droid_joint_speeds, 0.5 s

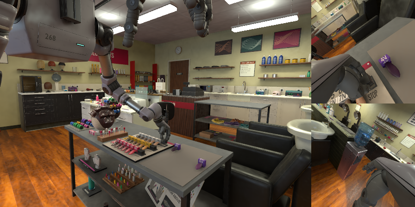R joints 39 21 114 -151 109 -166, 541 -209 504, 6 12 -99, 100 3 7, 96, tips 15 -12 123, 26 105 124, 5 106 125, -16 106 122, -40 102 103. L joints -27 35 88 4 -52 88, 261 556 51, 0 -17 -98, -33 -93 16, 21, tips 16 -29 124, 22 -65 125, 5 -64 124, -12 -43 56, -28 -41 50. Torso joints 603. Base. Camera 639 -451 431, -40 91 -13, 91 41 1

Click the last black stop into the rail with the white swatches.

[0.00, 0.00, 0.00, 0.00, 0.00, 0.00, 0.00, 0.000, 0.000, 0.000, 0.000, 0.000, 0.000, 0.000, 0.000, 0.000, 0.000, 0.000, 0.000, 0.000, 0.000, 0.000, 0.01, 0.01, -0.08, 0.10, 0.13, -0.15, 0.94, 0.000, 0.000, 0.000, 0.000, 0.000, 0.000, 0.000, 0.000, 0.000, 0.000, 0.000, 0.000, 0.000, 0.000, 0.000, 0.000, 0.000, 0.000, 0.000]
